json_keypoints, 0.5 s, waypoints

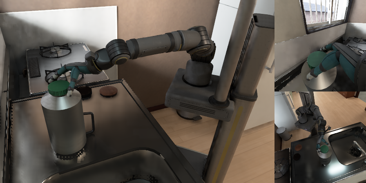R 442 564 244, 30 68 -67, 93 -36 4, 81, tips 13 -11 103, 18 89 104, 4 90 105. Camera 13 1048 632, 28 -79 -55, -93 -35 4
{"arm": {"points": [406.6, 482.4, 324.1, 395.4, 582.2, 241.4, 489.0, 545.7, 245.9], "thumb": [13.1, -10.8, 103.1], "index": [18.1, 89.3, 104.0], "middle": [3.6, 89.7, 105.4]}}

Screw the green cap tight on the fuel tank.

{"arm": {"points": [462.3, 475.3, 322.9, 395.5, 550.7, 240.6, 492.9, 575.2, 245.3], "thumb": [12.9, -10.6, 103.6], "index": [18.1, 89.8, 104.6], "middle": [3.5, 89.8, 105.4]}}
